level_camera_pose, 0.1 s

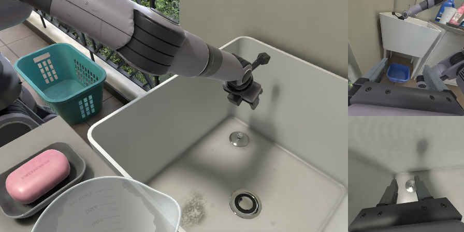R 217 569 621, 36 84 41, 74 1 -67, 45. L -314 464 910, 67 29 -68, -70 -6 -71, 94. Camera 739, 0 72 70, 100 0 0
R554642405536584541574501433045 L421616477567529432430494429094

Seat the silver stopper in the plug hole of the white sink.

R554650405536584541574501433045 L421623477
